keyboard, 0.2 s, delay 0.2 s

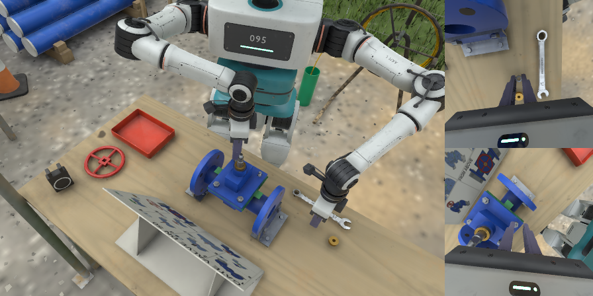R 64 774 610, 0 100 1, 5 -1 100, 24. L 317 915 454, 0 100 1, 59 -1 81, 16. Base. Camera 962, 2 78 63, 100 -3 0

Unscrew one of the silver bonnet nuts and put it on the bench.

L> f5 x16
